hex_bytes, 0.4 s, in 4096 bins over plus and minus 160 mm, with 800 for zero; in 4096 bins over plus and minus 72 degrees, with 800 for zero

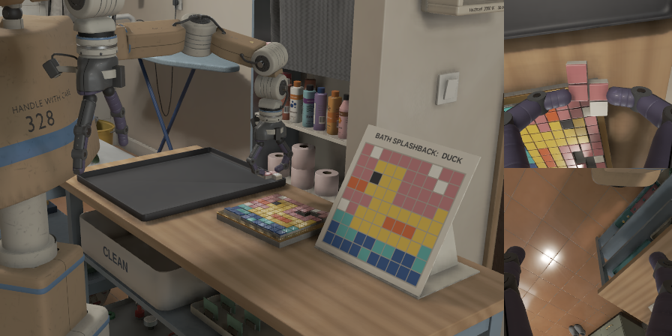R -227 331 1072, 0 100 0, 27 0 96, 126, tips 0 -74 146, 0 74 147. L 54 615 1799, 0 100 0, 84 0 55, 32, tips 0 26 130, 0 -23 131. Base. Camera 688, 0 32 95, 100 -1 0

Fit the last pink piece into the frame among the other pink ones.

8058017FE8008008000008008008008008008006F878E7C37FD802808DB9800800800800800800800800800
